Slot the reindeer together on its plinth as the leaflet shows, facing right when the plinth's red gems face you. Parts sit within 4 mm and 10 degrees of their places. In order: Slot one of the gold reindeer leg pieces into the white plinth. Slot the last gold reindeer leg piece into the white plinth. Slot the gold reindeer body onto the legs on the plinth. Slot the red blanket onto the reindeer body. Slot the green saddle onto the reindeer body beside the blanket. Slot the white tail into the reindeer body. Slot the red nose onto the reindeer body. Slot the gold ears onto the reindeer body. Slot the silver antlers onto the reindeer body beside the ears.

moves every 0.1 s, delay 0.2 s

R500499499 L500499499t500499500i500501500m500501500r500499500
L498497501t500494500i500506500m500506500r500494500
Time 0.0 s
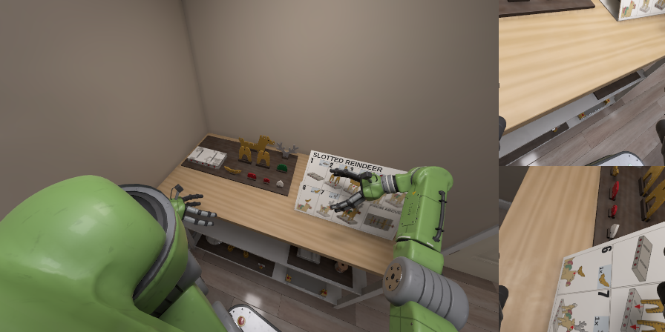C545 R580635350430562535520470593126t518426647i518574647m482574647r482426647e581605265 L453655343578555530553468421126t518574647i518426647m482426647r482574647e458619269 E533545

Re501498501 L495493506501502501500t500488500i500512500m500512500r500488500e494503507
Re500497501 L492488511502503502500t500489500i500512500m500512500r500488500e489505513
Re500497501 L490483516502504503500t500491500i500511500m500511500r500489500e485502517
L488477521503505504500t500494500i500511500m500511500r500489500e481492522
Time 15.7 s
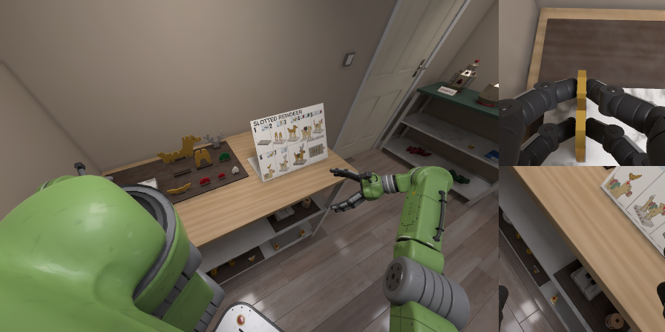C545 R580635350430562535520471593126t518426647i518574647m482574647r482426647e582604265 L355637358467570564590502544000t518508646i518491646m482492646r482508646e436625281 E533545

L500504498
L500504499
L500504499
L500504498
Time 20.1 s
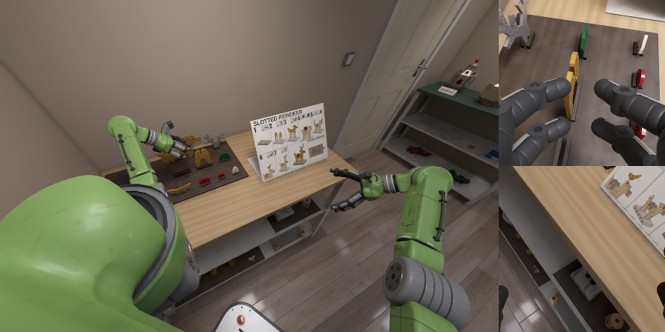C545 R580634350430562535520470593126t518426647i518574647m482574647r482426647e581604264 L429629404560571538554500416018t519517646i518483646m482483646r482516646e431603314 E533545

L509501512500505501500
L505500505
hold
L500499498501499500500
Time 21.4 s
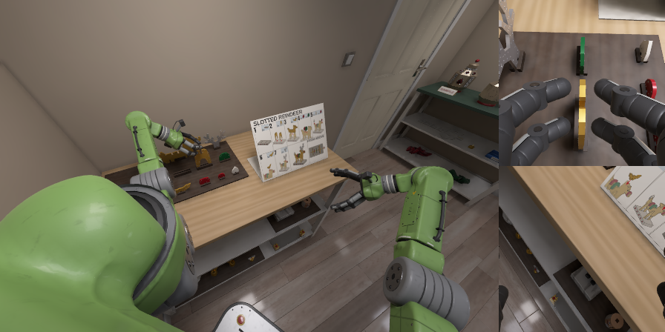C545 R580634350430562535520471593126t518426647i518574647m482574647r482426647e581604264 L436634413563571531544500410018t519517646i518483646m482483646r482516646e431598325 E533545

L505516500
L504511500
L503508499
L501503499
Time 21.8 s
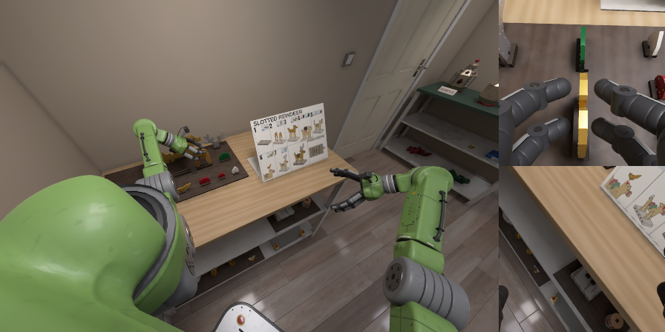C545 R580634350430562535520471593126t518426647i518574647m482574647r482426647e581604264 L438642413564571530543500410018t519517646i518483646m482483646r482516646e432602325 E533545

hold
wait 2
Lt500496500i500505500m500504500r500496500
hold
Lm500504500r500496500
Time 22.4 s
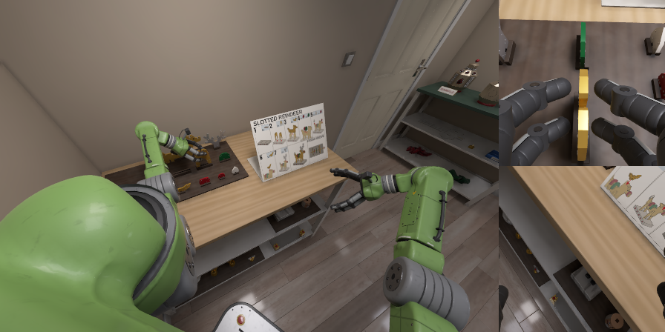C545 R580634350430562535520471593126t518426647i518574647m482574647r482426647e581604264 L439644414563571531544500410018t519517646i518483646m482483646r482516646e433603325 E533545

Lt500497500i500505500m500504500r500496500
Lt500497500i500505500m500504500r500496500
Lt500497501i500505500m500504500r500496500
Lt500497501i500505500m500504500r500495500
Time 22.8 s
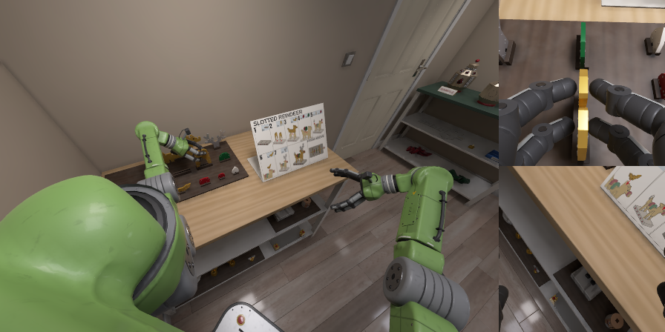C545 R580634350430562535520471593126t518426647i518574647m482574647r482426647e581604264 L439644414563571531544500410008t519513646i518488647m482487646r482512646e433603325 E533545

Lt500501500i500500499m500504500r500501500
Lt500499499i500503499m500501500r500498499
Lt500492497i500512495m500509496r500489495
Lt500485494i500520490m500517491r500479490
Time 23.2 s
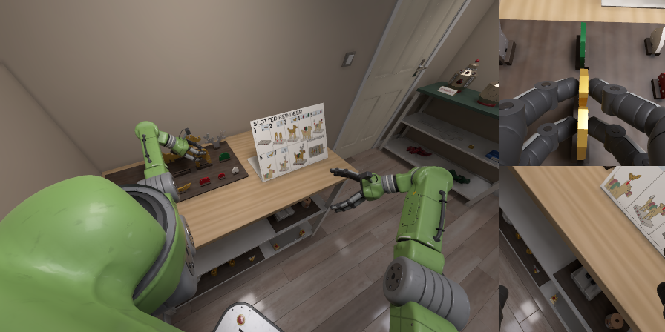C545 R580634350430562535520470593126t518426647i518574647m482574647r482426647e581604264 L438644414563571531544500410004t519511647i518491647m482491647r482511647e433603325 E533545

Lt500482491i500525486m500523487r500474486
Lr500476487
L500497498t500484492
L500493499i500525486
L501488499
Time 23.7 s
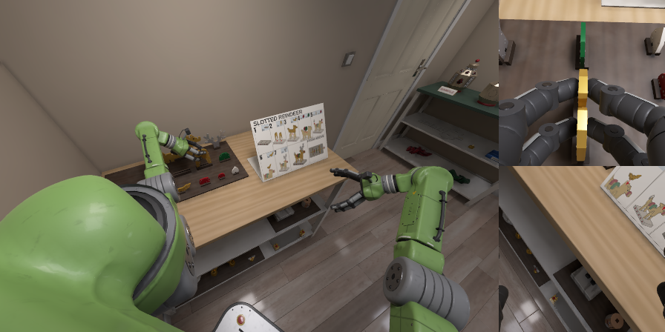C545 R580634350430562535520471593126t518426647i518574647m482574647r482426647e581604264 L439644414564571531544500410000t519508646i518492646m482492646r482508646e433603325 E533545

L500480498500499500500
L498473495500496500500
L493470492500492500500
L489471488500488500500
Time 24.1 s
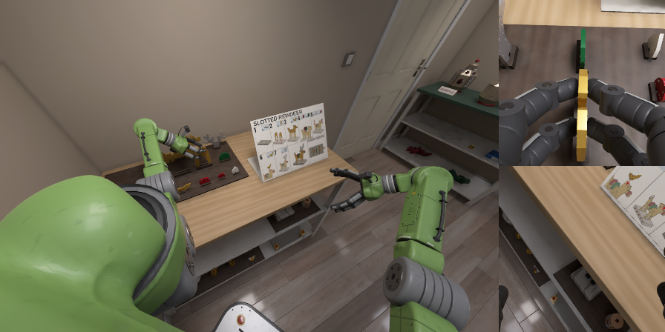C545 R580634350430562535520471593126t518426647i518574647m482574647r482426647e581604264 L439640414563571531544500410000t519508646i518492646m482492646r482508646e433601325 E533545

L486474485500485500500
L483479483500483500500
L481484483500482499500
L480488482500481499500
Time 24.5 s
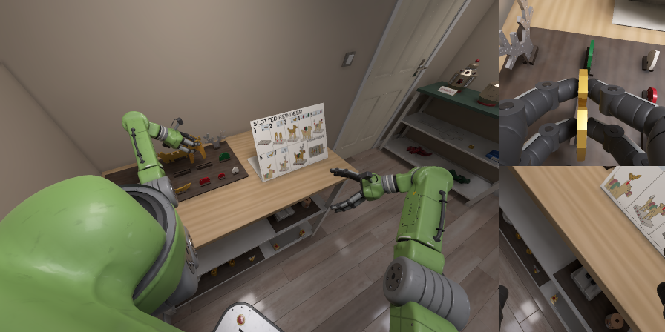C545 R580634350430562535520471593126t518426647i518574647m482574647r482426647e581604264 L434628410557571541559500419000t519508646i518492646m482492646r482508646e434602318 E533545

L479491481500481500500
L478494480500481500500
L477496480500481500500
L476498480500481500500
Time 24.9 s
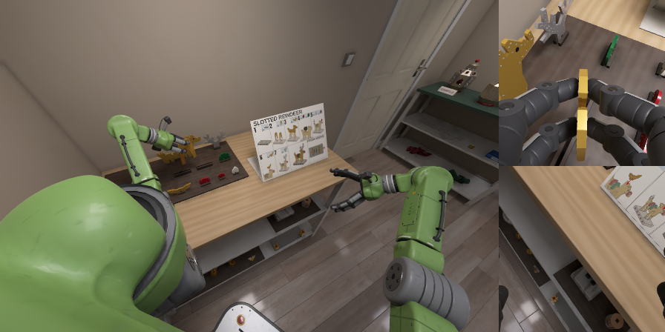C545 R580634350430562535520471593126t518426647i518574647m482574647r482426647e581604264 L424623403543571556579500439000t519508646i518492646m482492646r482508646e436606307 E533545

L476501479500482500500
L475504479500482500500
L475505479500481500500
L474506478500481501500
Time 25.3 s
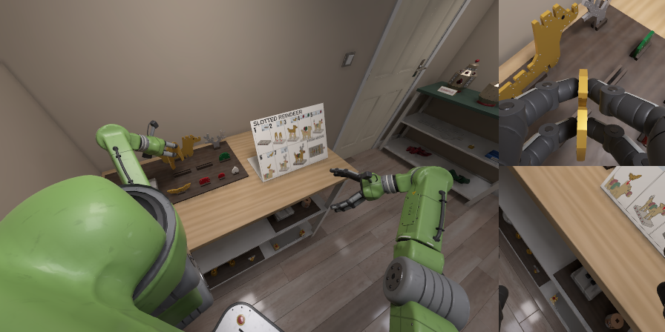C545 R580634350430562535520471593126t518426647i518574647m482574647r482426647e581604265 L413622395526571566593500463000t519508646i518492646m482492646r482508646e438611298 E533545

L474508478500481501500
L474509478500481500500
L474510478500481500500
L474511478500481500500
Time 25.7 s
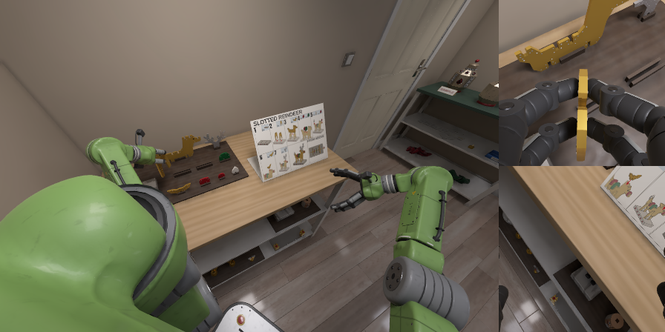C545 R580634350430562535520471593126t518426647i518574647m482574647r482426647e581604265 L401625387506571570600500491000t519508646i518492646m482492646r482508646e442616290 E533545

L474511478500481500500
L473512477500481501500
L476511479500483501500
L479509481500485500500
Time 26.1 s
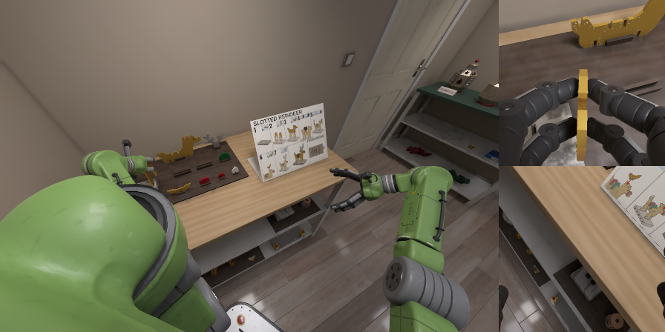C545 R580634350430562535520471593126t518426647i518574647m482574647r482426647e581604265 L389630378487571569598500519000t519508646i518492646m482492646r482508646e445619283 E533545

L483506485500489500500
L488504489500493500500
L493503493500496500500
L497501496500498501500
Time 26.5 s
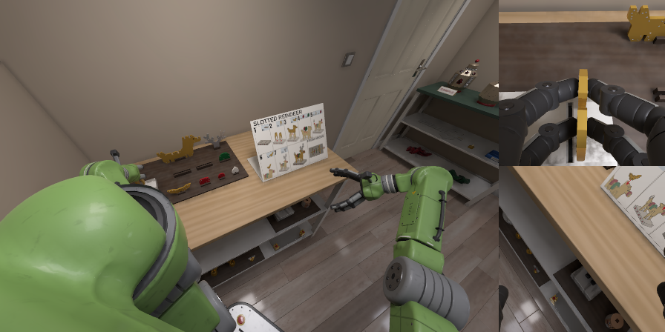C545 R580634350430562535520471593126t518426647i518574647m482574647r482426647e581604265 L379635370472571565592500540000t519508646i518492646m482492646r482508646e447622280 E533545

hold
hold
hold
hold
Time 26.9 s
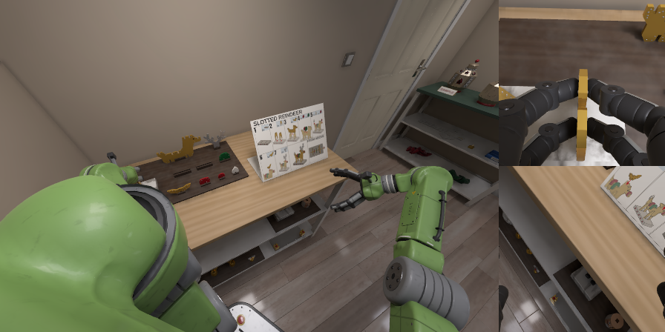C545 R580634350430562535520471593126t518426647i518574647m482574647r482426647e581604265 L377636369469570564590500544000t519508646i518492646m482492646r482508646e447622279 E533545

L500501499
L500502498500499499500
L500502498
L500502498
L500504499
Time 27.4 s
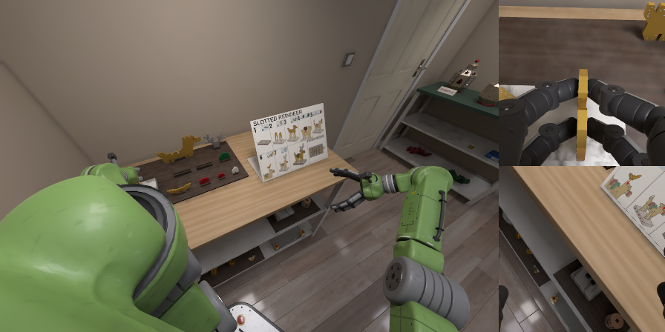C545 R580634350430562535520471593126t518426647i518574647m482574647r482426647e581604265 L377636369469571563590500544000t519508646i518492646m482492646r482508646e447622279 E533545

L500504499
L501504499
L501504498
L500504498
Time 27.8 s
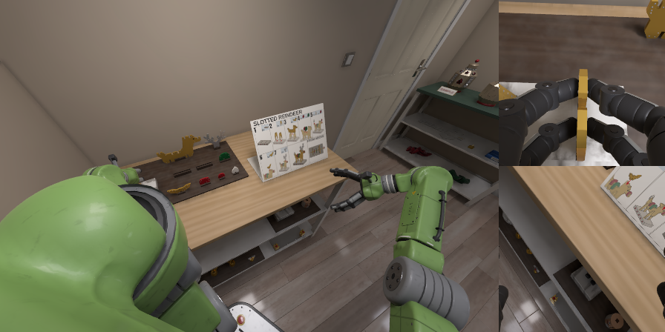C545 R580634350430562535520471593126t518426647i518574647m482574647r482426647e581604265 L377638369469571563590500544000t519508646i518492646m482492646r482508646e448623279 E533545

L500504499
L500504499
L500504499
L500504498
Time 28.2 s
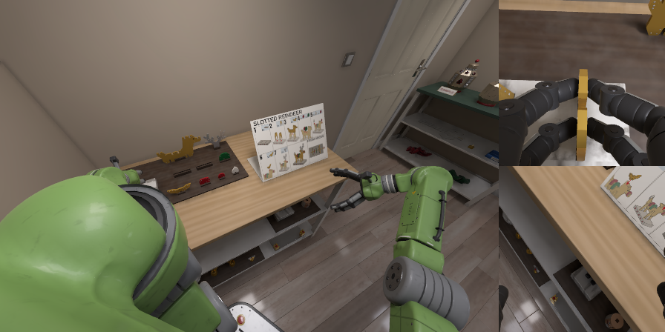C545 R580634350430562535520471593126t518426647i518574647m482574647r482426647e581604265 L377640369469571563590500544000t519508646i518492646m482492646r482508646e448624279 E533545

L500503498
hold
L500502499499500500500
hold
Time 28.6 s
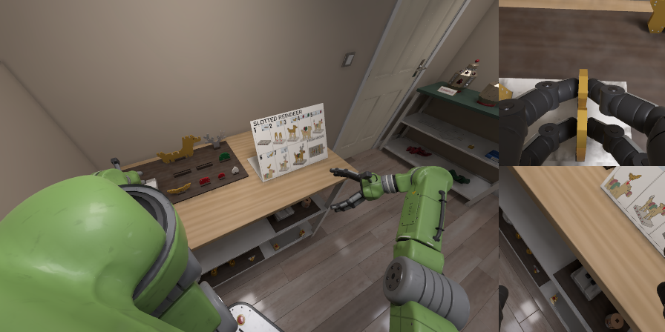C545 R580634350430562535520470593126t518426647i518574647m482574647r482426647e581604265 L377642369469571564590500544000t519508646i518492646m482492646r482508646e448624278 E533545

hold
L500501499t500492496i500513494m500512494r500488494
Lt500500501i500501500m500501500r500499500
L500500499t500501500i500499500m500499500r500501500
L501498498t500501500i500499500m500499500r500501500
L502495495t500502499i500498499m500498499r500502499
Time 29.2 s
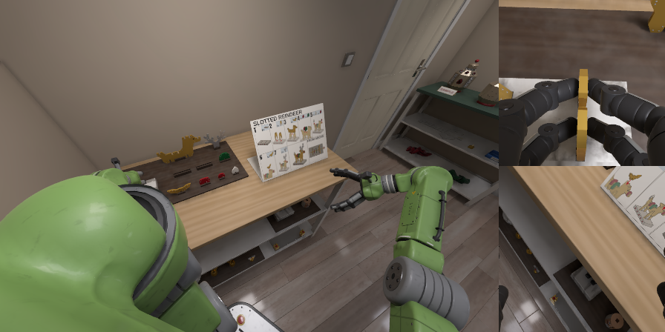C545 R580634350430562535520470593126t518426647i518574647m482574647r482426647e581604265 L377642369469571563590500544002t519510647i518491647m482491646r482509646e448624279 E533545

L504490491t500502499i500498499m500498499r500502499
L507483485t500506500i500492500m500494500r500506500
L510478480i500493501
L510474481500502500500
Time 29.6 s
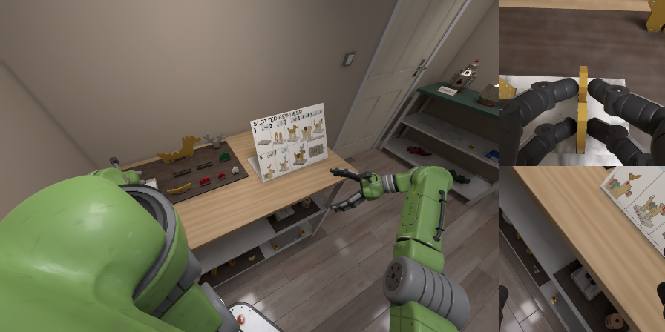C545 R580634350430562535520471593126t518426647i518574647m482574647r482426647e582604265 L378639366469571563590500544007t519512646i518489646m482489646r482512646e449624277 E533545

L509474485499505500500
L507475493499508500500
L505476500499511500500m500499500e489491508
L503479504498513500500e483493513
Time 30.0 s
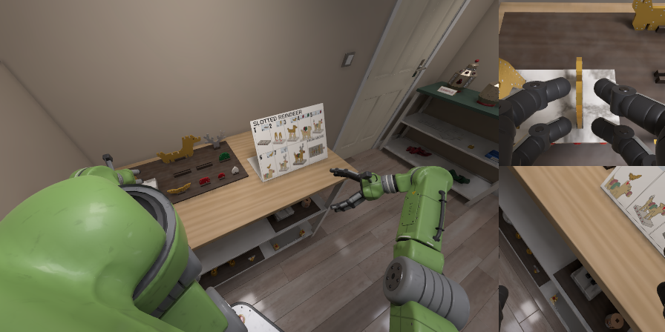C545 R580634350430562535520470593126t518426647i518574647m482574647r482426647e581604265 L382629360471571564592501540018t519517647i518483647m482484646r482517646e451621275 E533545

L502482507498514500500e480492514
L501485509498514500500e481491515
L500486509498514500500e481491515
L500488510498514500500e480491515
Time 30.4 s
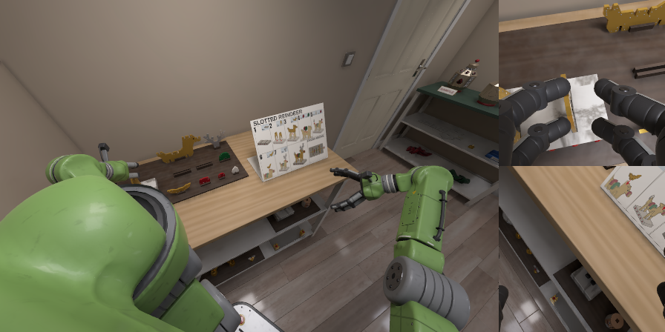C545 R580634350430562535520471593126t518426647i518574647m482574647r482426647e581604265 L384620362484573566598502522018t519517647i518483647m482483646r482517646e445617279 E533545

L499490511498514500500
L498492512499514500500
L498494513499514500500
L498495514498514501500
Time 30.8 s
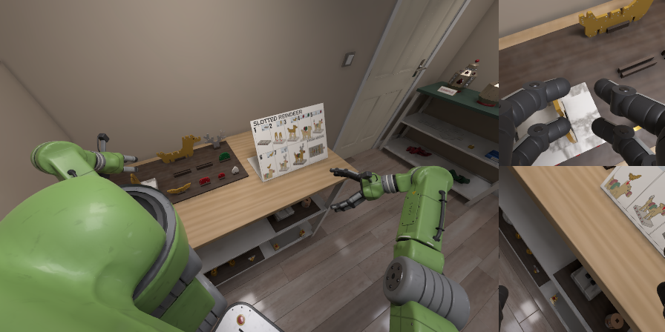C545 R580634350430562535520470593126t518426647i518574647m482574647r482426647e581604265 L384616367497575566600503501018t519517647i518483647m482483646r482517646e437613285 E533545

L498496514498515501500
L497498515498516500500
L495499516498516500500
L495500517498517501500
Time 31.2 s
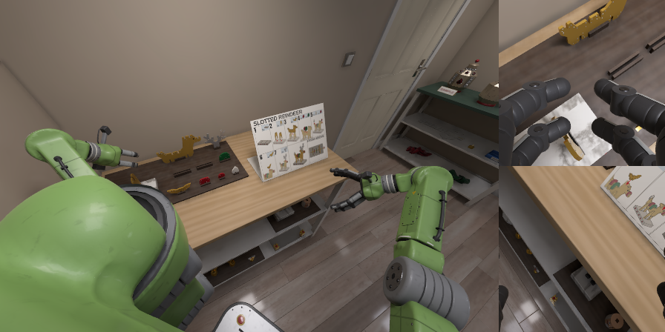C545 R580634350430562535520470593126t518426647i518574647m482574647r482426647e581604265 L384615374511577563598503479018t519517647i518483647m482483646r482517646e429606292 E533545

L495502517498518501500
L494504517498518501500
L494505517498517501500
L494506517498517501500
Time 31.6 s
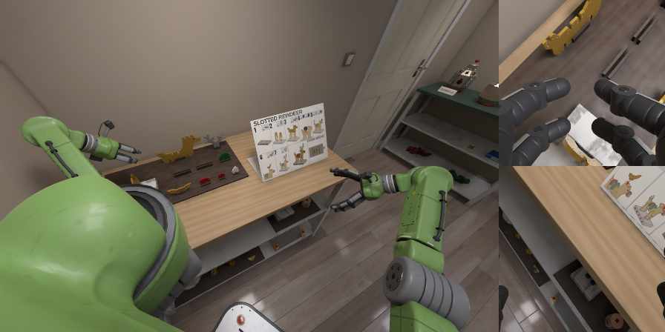C545 R580634350430562535520470593126t518426647i518574647m482574647r482426647e582604265 L382616382527579555589502454018t519517647i518483647m482483646r482517646e420598300 E533545

L494508516498517501500
L494508515499515501500
L494508514499512501500
L495507511499508501500
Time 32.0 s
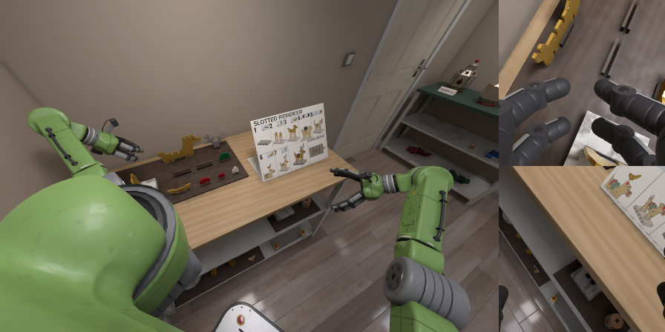C545 R581634350430562535520470593126t518426647i518574647m482574647r482426647e582604264 L380620389540581543573500432018t519517647i518483647m482483646r482517646e411588310 E533545

L497505508500504501500
L499502504
hold
hold
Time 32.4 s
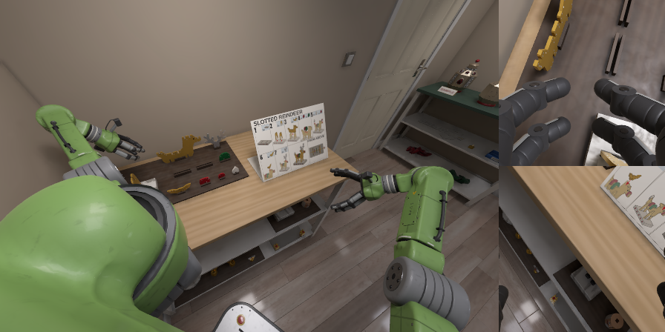C545 R581634350430562535520471593126t518426647i518574647m482574647r482426647e582604264 L378623394544582537565500424018t519517647i518483647m482483646r482517646e407582317 E533545

hold
L500499499500500500500 B500501499
B501506490
B502516473
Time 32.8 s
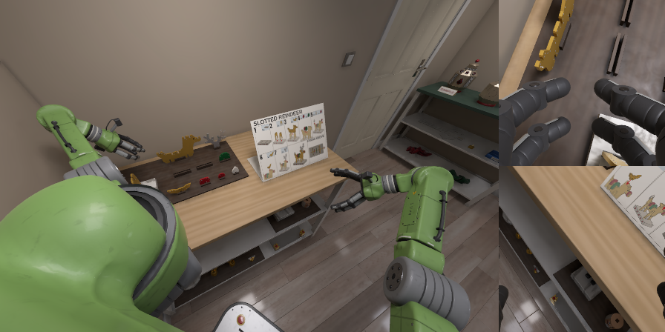C545 R581634350430562535520471593126t518426647i518574647m482574647r482426647e582604264 L378623394543582538566500425018t519517647i518483647m482483646r482517646e406582318 E533545

B504526455
L499502501 B506533444
B506535441
B505533444
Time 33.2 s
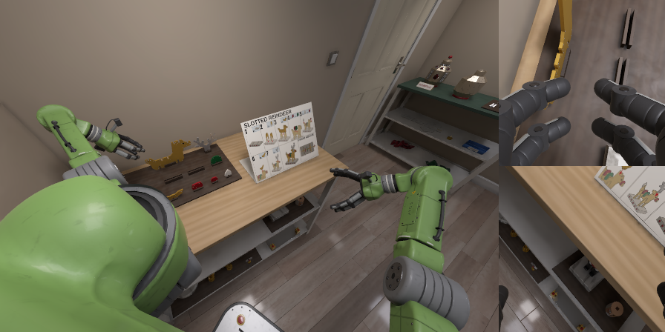C545 R580634351430562535520470593126t518426647i518574647m482574647r482426647e581604267 L378622395543582538566500425018t519517647i518483647m482483646r482517646e405582316 E532545

B504527454
B503517471
hold
hold
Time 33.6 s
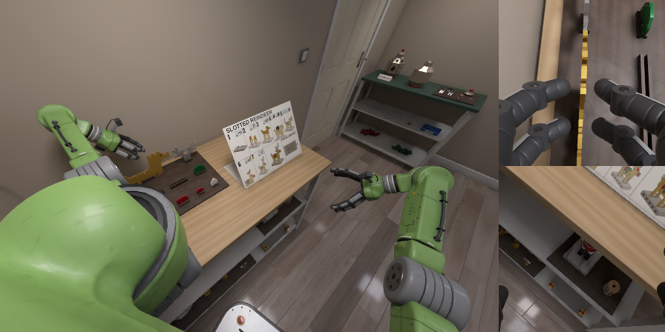C545 R581634349430563535520471593126t518426647i518574647m482574647r482426647e583604263 L379624394543582537566500424018t519517647i518483647m482483646r482517646e407582315 E533545

hold
hold
hold
hold
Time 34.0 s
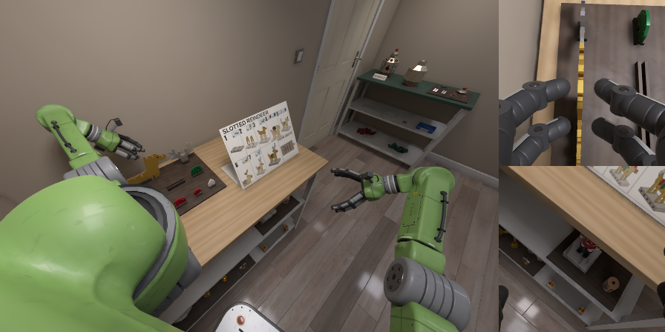C545 R581634350430562535520470593126t518426647i518574647m482574647r482426647e581604265 L378622394543582538566500425018t519517647i518483647m482483646r482517646e406582318 E533545

hold
hold
hold
hold
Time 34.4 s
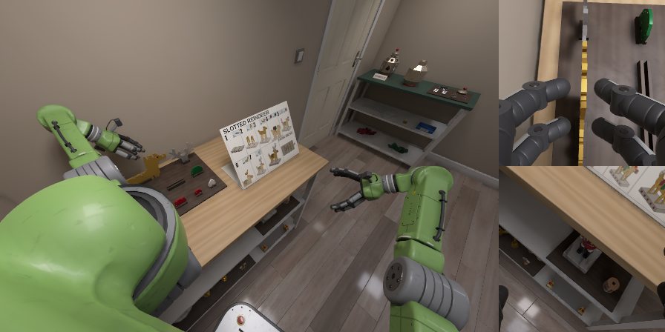C545 R581634350430562535520471593126t518426647i518574647m482574647r482426647e582604264 L378623394543582537566500425018t519517647i518483647m482483646r482517646e407582317 E533545

L502504499
L504511501
L506519502
L506524502
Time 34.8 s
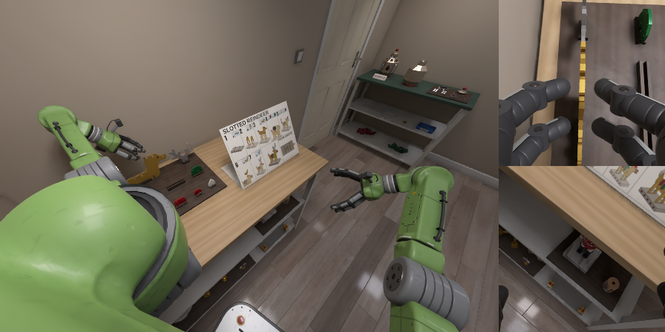C545 R581634350430562535520470593126t518426647i518574647m482574647r482426647e582604265 L378624395543582538566500425018t519517647i518483647m482483646r482517646e406582318 E533545

L506527502500501500500
L506527503
L505523502
L504518501
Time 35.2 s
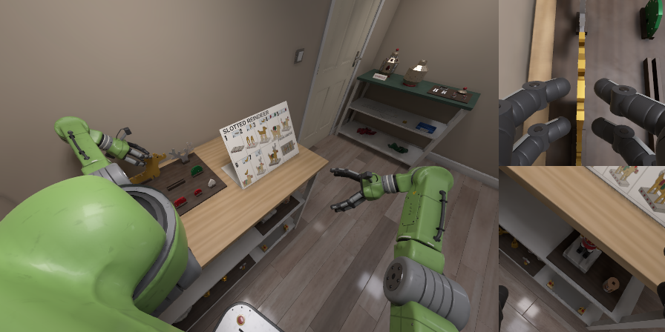C545 R581634350430562535520471593126t518426647i518574647m482574647r482426647e582604264 L381635396544582537565499424018t519517647i518483647m482483646r482517646e408588318 E533545

L503512500
L502508500
hold
hold
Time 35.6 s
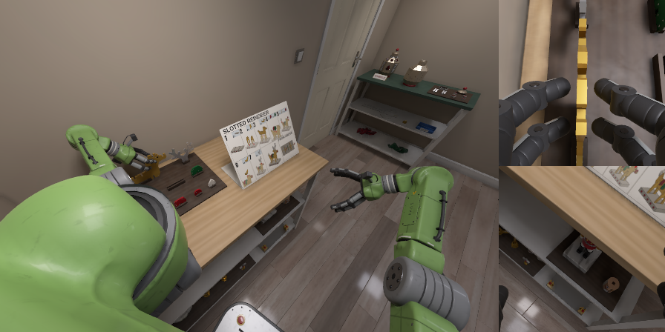C545 R581634350430562535520471593126t518426647i518574647m482574647r482426647e582604264 L382643397544582537565500424018t519517647i518483647m482483646r482517646e409592319 E533545

hold
L501499498
Lt500497500i500504499m500502500r500498500
Lt500495500i500506499m500504500r500495500
Lt500495500
Lt500495500i500505500m500504500r500495500
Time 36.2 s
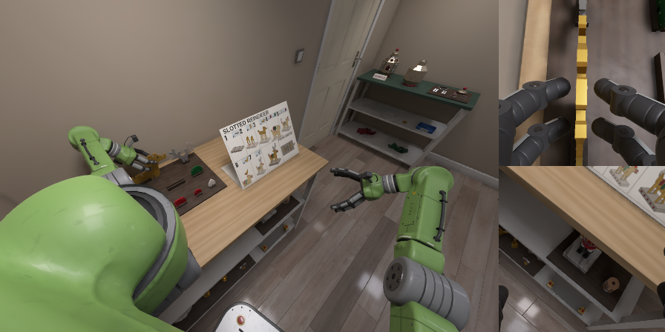C545 R581634350430562535520471593126t518426647i518574647m482574647r482426647e582604264 L382644397544582537565500424017t519516647i518483647m482483646r482516646e409593319 E533545

Lt500495500i500504500m500504500r500495500
Lt500495500i500504500m500504500r500495500
Lt500497500i500501500m500504500r500495500
Lt500501500m500502500r500499500
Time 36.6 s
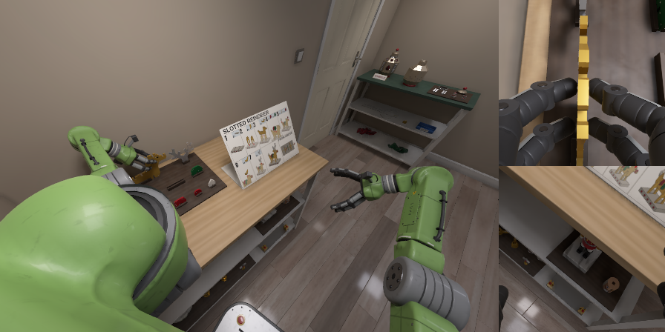C545 R581634350430562535520471593126t518426647i518574647m482574647r482426647e582604264 L382644397544582537565500424005t519510647i518489647m482488646r482511647e409593319 E533545

Lt500491496i500513494m500512495r500488494
Lt500483491i500525487m500523488r500477487
Lt500477486i500532480m500530481r500469480
L500497498t500478487i500531481r500470481
L500495498t500479488r500471482
L501491498m500529483
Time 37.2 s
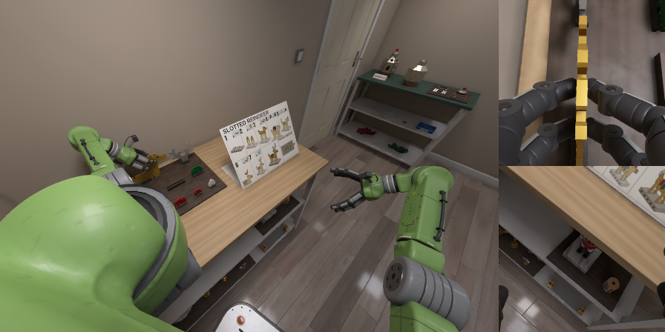C545 R581634350430562535520471593126t518426647i518574647m482574647r482426647e582604264 L382644397544582537565500424000t519507646i518491646m482491646r482507646e409593319 E533545

L501486498
L501479498500502500500
L501471496500504500500
L502462492500508500500
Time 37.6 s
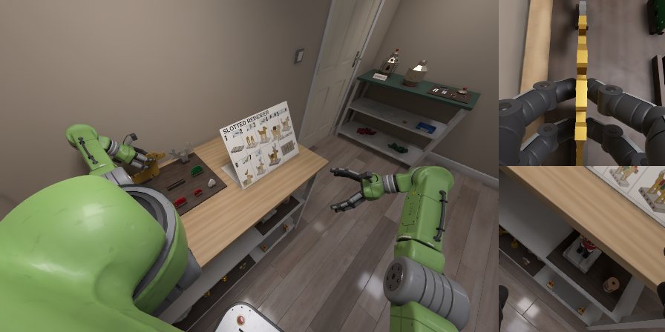C545 R581634350430562535520471593126t518426647i518574647m482574647r482426647e582604264 L382641397544582537565500424000t519507646i518491646m482491646r482507646e409592319 E533545

L503455488500511500500e495470505
Re500500501 L505453485500513500500e496469503
L506455482500514500500
L506460482499512500500e498473502
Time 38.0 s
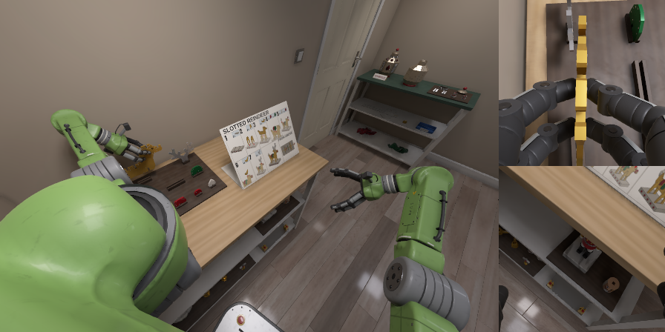C545 R581634350430562535520471593126t518426647i518574647m482574647r482426647e582604264 L383626395547582532556500417000t519507646i518491646m482491646r482507646e408582319 E533545

L505467483499509500500
L503477488500506500500
L502484491500504500500
L502492494
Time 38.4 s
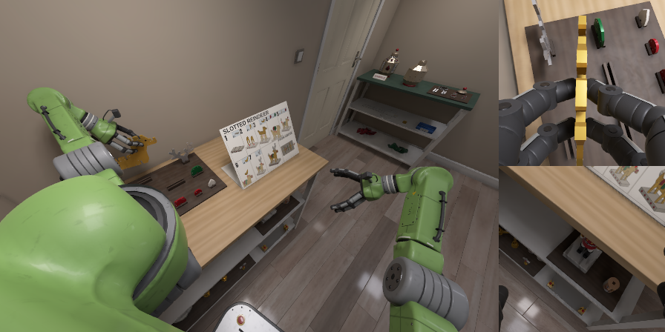C545 R581634350430562535520471593126t518426647i518574647m482574647r482426647e582605264 L385610388552582524542500409000t519507646i518491646m482491646r482507646e407571319 E533545

hold
hold
hold
B499497504
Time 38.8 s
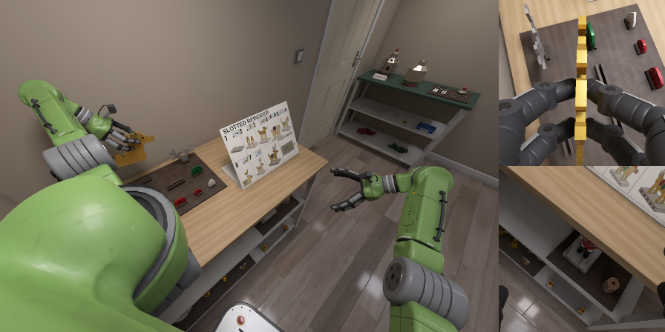C545 R581634350430562535520471593126t518426647i518574647m482574647r482426647e582605264 L386606386552582522539500408000t519507646i518491646m482491646r482507646e407566319 E533545

B497488517
B493475535
B491464551
B489457560
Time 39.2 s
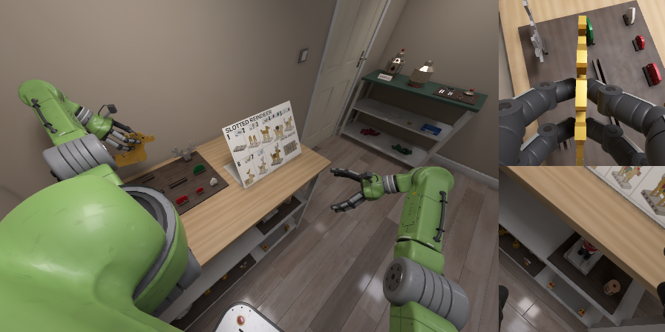C545 R581635349430563535520471594126t518426647i518574647m482574647r482426647e583605262 L386607386553582521539499408000t519507646i518491646m482491646r482507646e409566319 E533545

B489455563
B489457560
B491463552
B493473538
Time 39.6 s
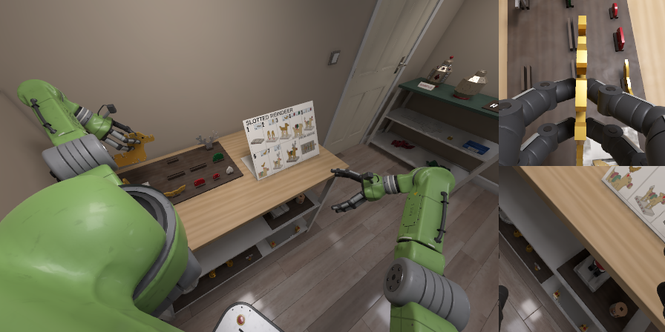C545 R581634350430562535520470593126t518426647i518574647m482574647r482426647e582605265 L386605386552582522539500408000t519507646i518491646m482491646r482507646e408566323 E533545

B496486521
hold
hold
hold
